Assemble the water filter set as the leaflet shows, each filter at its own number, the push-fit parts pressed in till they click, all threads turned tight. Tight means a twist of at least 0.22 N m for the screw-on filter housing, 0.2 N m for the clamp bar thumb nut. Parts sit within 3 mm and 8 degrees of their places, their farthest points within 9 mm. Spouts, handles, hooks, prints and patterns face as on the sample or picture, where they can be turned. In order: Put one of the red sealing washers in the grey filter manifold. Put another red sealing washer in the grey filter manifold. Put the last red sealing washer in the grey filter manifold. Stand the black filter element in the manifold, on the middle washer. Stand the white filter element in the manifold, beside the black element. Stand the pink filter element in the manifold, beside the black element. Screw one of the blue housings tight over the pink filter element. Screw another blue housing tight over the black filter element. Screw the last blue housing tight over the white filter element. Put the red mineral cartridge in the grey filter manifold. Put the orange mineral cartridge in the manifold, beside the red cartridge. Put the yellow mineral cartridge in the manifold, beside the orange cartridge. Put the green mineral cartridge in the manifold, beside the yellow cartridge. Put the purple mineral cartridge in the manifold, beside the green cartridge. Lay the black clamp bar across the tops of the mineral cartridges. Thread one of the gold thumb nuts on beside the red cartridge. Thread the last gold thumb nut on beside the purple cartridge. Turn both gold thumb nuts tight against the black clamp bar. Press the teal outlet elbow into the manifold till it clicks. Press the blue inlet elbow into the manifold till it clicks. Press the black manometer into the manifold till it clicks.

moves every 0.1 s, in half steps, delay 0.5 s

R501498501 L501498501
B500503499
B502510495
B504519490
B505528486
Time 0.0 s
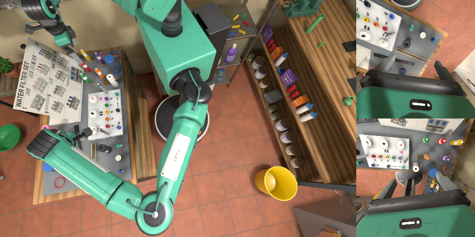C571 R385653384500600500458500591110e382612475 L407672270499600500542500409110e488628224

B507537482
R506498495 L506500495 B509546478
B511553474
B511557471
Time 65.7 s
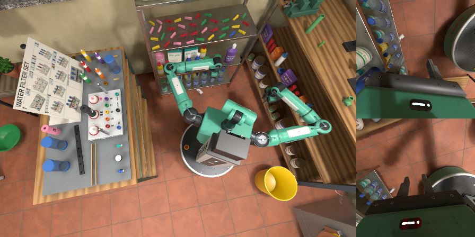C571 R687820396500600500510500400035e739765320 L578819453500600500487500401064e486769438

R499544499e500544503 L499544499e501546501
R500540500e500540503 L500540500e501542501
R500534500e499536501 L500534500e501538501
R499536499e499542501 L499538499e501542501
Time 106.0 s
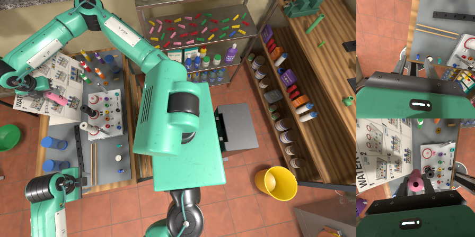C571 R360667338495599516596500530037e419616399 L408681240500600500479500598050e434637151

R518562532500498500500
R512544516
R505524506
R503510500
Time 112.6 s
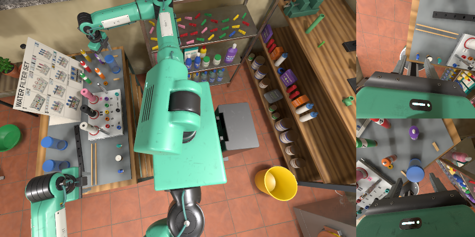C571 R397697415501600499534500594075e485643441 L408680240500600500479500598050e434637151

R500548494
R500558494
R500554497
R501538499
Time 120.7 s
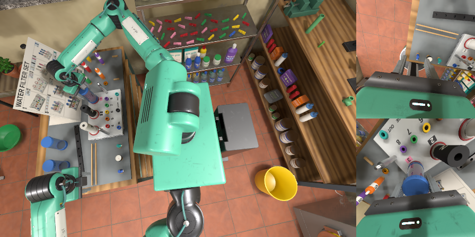C571 R372704356501600500461500408056e436634421 L408680240500600500479500598050e434637151

R504500496500606500500e493500495
R504500496500600500500
R504500496500564500500
hold
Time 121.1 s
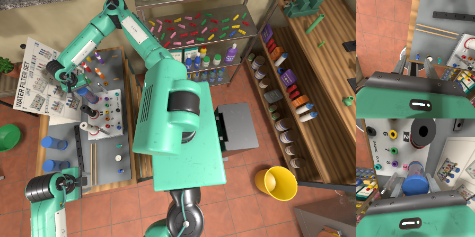C571 R372704356501600500404501472056e436633421 L408681240500600500479500598050e434637151

hold
hold
R503496497
hold
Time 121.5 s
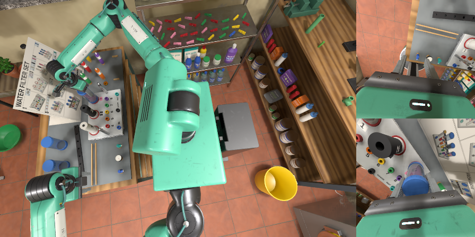C571 R372704356501600499407501538056e436633421 L408680240500600500479500598050e434637151

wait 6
R503498497500500500513
hold
hold
hold
R503498500500490500500
R503498500500454500500
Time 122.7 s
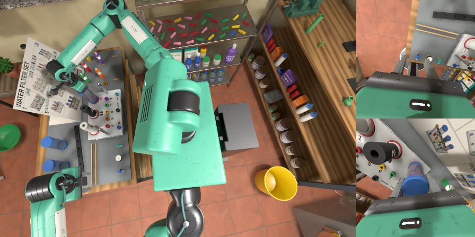C571 R372704356501600499412501547056e436633421 L408680240500600500479500598050e434637151

R503500497501416501500
R503500497501398501500
R503498497500394500500e499496499
R503496500500396500500
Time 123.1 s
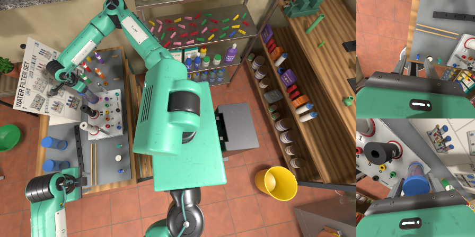C571 R372704356501600499412501547069e436633420 L408680240500600500479500598050e434637151

R501496499500396500500
R501496499500396500500
R503498500500394500500
R503498500499396501500e499498499
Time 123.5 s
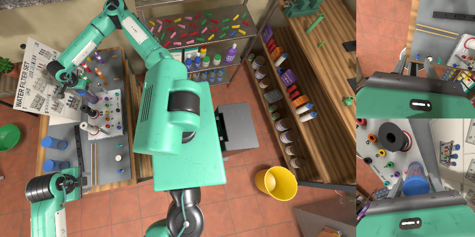C571 R372704356500600500400500496069e436634421 L408680240500600500479500598050e434637151

R503496497499396501500
R503496497500396500500
R503498500500394500500
R501498499500394500500e495498497
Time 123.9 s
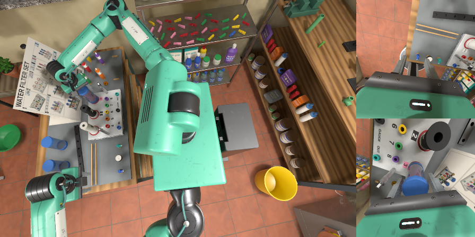C571 R372704356501600500433500426069e436634421 L408680240500600500479500598050e434637151

R501498499501396501500
R503498500501396501500
R504498499500396500500
R501496499500396500500e499498499
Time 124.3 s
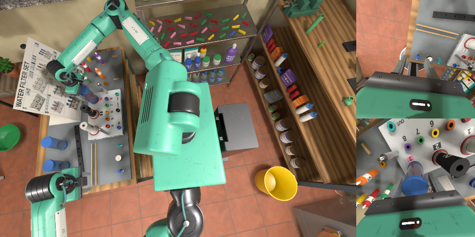C571 R372704356501600499504499400069e436634421 L408680240500600500479500598050e434637151

R501498499500396500500
R503496497500394500500
R503496497500396500500
R503500500500396500500e493500495
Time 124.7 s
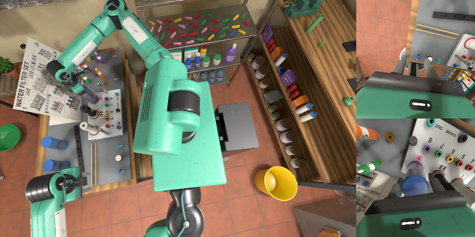C571 R372704356500600500574500433069e436635421 L408681240500600500479500598050e434637151

R503498500500396500500
R501498499500396500500
R503500497500404500500
R501498499500444500500
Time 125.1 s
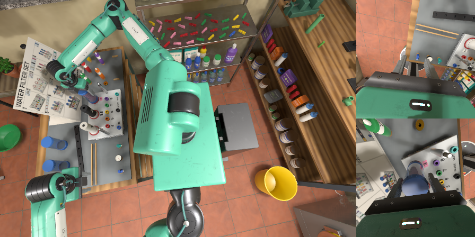C571 R372704356500600500600500505069e436635421 L408680240500600500479500598050e434637151

R503496500500482500500
hold
hold
R501498499500500500477
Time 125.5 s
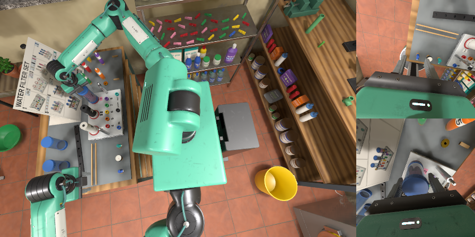C571 R372704356500600500567500574069e436635421 L408681240500600500479500598050e434636151

R501498499500508500500
R503498497500544500500e497492497
R503498497500582500500
R503498497500602500500
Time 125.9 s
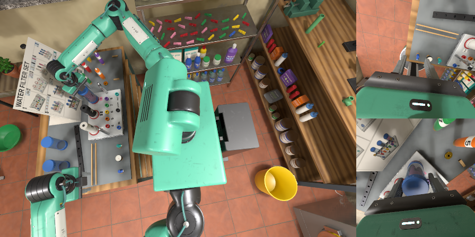C571 R372704356501600499546500589069e437636421 L408680240500600500479500598050e434636151

R503498497500606500500
R504498499500606500500e493498495
R504498499500604500500
R504498499500604500500
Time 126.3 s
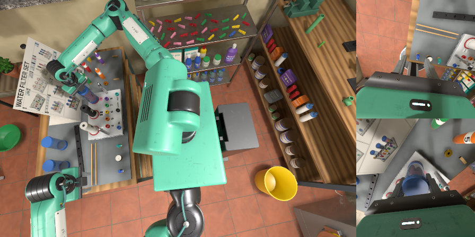C571 R372704356501600499558500582056e437635421 L408681240500600500479500598050e434637151

R504498499500604500500e496496496
R504498499500606500500
R506498498500604500500
R506498498500606500500
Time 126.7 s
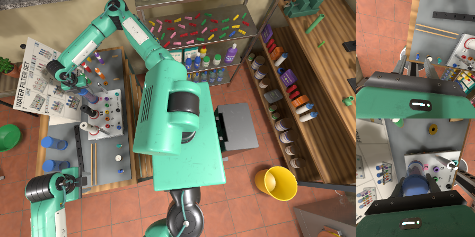C571 R372704356500600499598500518056e437635421 L408680240500600500479500598050e434637151

R506498498500606500500e493498495
R506498498499604499500
R506498498499604499500
R507498496499606499500e497496497
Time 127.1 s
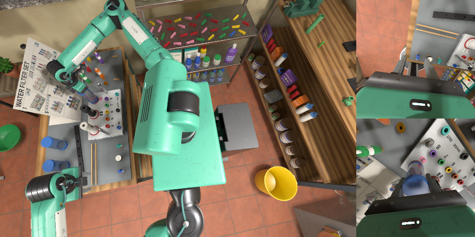C571 R371704356500600499582499443056e436634421 L408681240500600500479500598050e434637151

R507498496499606499500
R507498496499604499500
R507498496499604499500
R506498495499604499500e493498495
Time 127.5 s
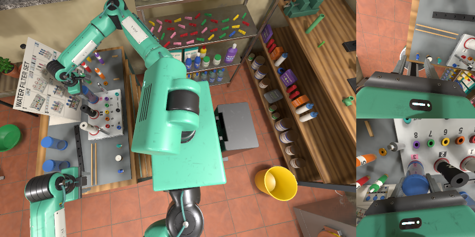C571 R371704356500600500517500402056e436634421 L407680240500600500479500598050e434636151

R506498495500604500500e492496494
R506498495500604500500e497494497
R506498495500604500500
R506498495500604500500
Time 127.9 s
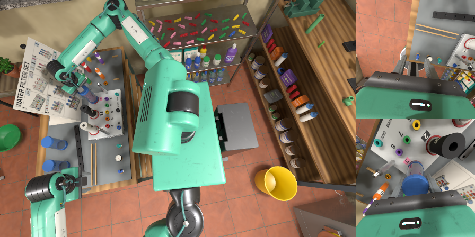C571 R371704357500600500442500418056e436634421 L408681240500600500479500598050e434637151

R505498493500598500500
R503498495500562500500
R503498495500522500500
hold
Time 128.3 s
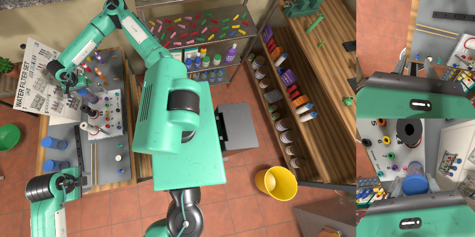C571 R372704357500600500401500483056e436633421 L408681240500600500479500598050e434637151

hold
R503498497500500500500
hold
hold
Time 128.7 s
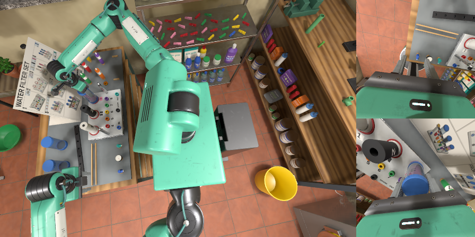C571 R372704357501600500412501547056e436634421 L408680240500600500479500598050e434637151

hold
R503498497500500500500
hold
hold
hold
R501498499500500500513
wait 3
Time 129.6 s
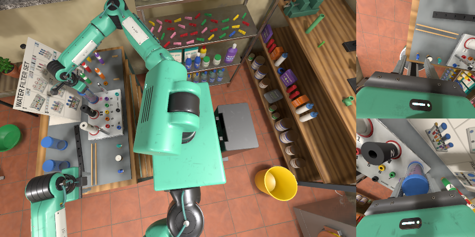C571 R372704357501600500413501549056e436634421 L408680240500600500479500598050e434637151

hold
R503498497500468500500
R504498496500424500500
R504498496500398500500
R503496497499390501500e499498499
R501496499499390501500
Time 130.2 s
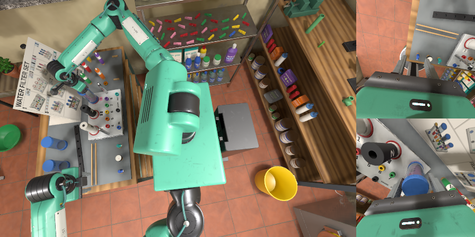C571 R372704357501600500413501549069e436634421 L408680240500600500479500598050e434637151

R501496499501388501500
R501498499501388501500
R503498497500390500500e495502497
R503498500500390500500
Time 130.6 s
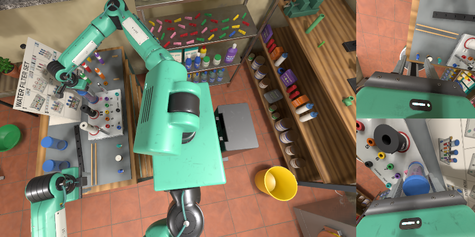C571 R372704356501600499400501494069e437635421 L408681240500600500479500598050e434637151

R503498500500388500500
R504500499500390500500e497498497
R503498497500390500500
R501496499500390500500
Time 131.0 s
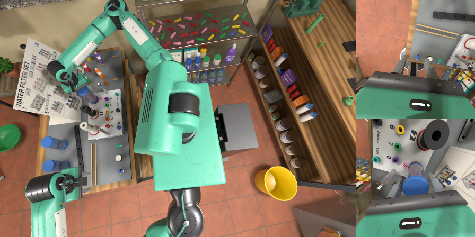C571 R372704356500600499429500429069e437635421 L408680240500600500479500598050e434637151

R501496499499390501500
R501498499499390501500e496500498
R501498499501390501500
R501498499501392501500
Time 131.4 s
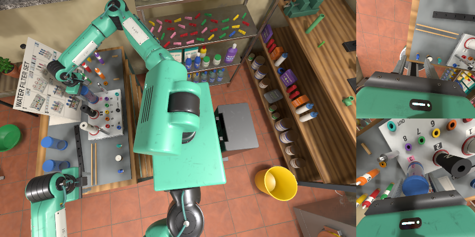C571 R372705356501600499515499401069e437635421 L408681240500600500479500598050e434638151

R504500499500390500500
R503498500500390500500e497498497
R501498499500390500500
R503496497500388500500
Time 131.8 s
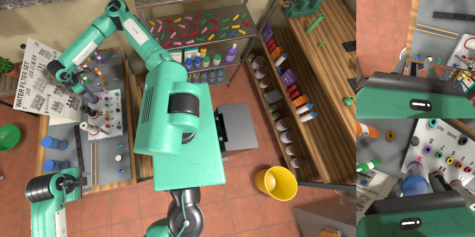C571 R372704356501600499583499444069e436635421 L408680240500600500479500598050e434637151

R503496497500388500500
R501498499500390500500e493500495
R503498500500390500500
R503498497500390500500
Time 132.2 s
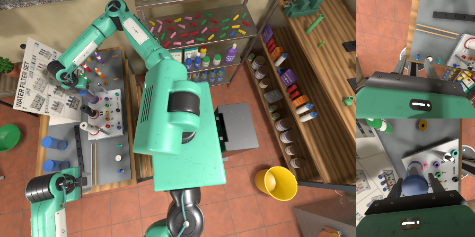C571 R372705356500600499599500513069e437636421 L408681240500600500479500598050e434637151

R503500497500390500500
R501498499500390500500e497496497
R503498500501390501500
R501496499501418501500
